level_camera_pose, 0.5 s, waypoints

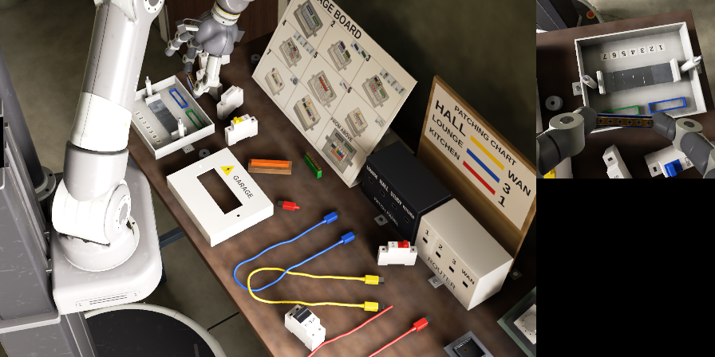R -169 1378 1374, -42 89 -16, -34 1 94, 51, tips 0 -39 176, 30 95 176, 0 35 178, -30 95 176. Camera 1521, 0 79 62, 100 0 0
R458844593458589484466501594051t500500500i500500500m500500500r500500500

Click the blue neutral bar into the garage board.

R445859610462589476446500584036t500510498m500485497
